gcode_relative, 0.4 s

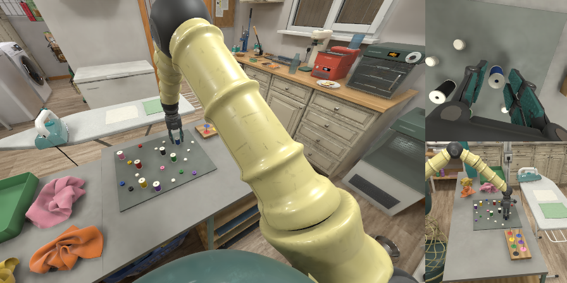R 857 -93 55, 0 0 -100, -5 -100 0, 41. Base. Camera 129 -32 626, 71 -28 -65, -37 -93 0

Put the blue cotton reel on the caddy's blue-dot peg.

G91 G1 X0.4 Y-0.1 Z-10.4
